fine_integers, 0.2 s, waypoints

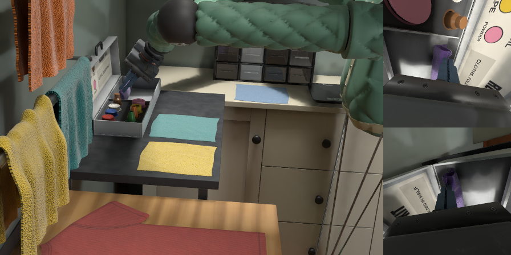R 856 -381 69, 61 1 -80, -80 -1 -61, 2. L 853 -240 68, 60 1 -80, 80 1 60, 2. Base. Camera 476 1702 708, 7 -93 -37, -100 -9 4
85593,-38084,6941,-18621,18261,-6143,229,85276,-24050,6825,18382,18647,6206,212,0,0,0

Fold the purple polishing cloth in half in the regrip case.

84311,-38254,5971,-18866,18594,-5801,308,84026,-24062,5878,18593,18995,5932,303,-3,-4,0
